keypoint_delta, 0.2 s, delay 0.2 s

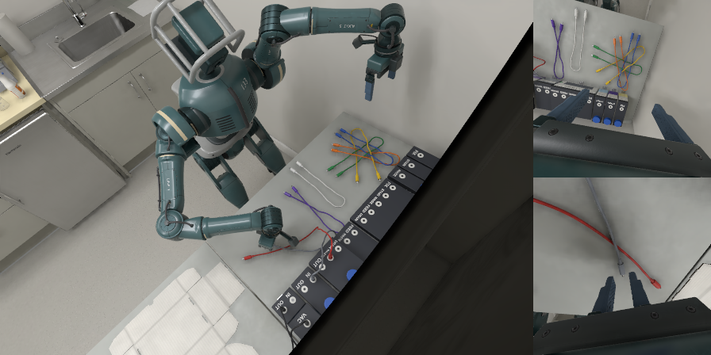R -175 984 379, -21 98 7, -33 0 -95, 25. L 237 667 741, 0 100 0, 72 0 70, 110. Base. Camera 1039, -16 82 54, 98 19 0

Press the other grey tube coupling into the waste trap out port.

R498513500501501503499501503 L500500500
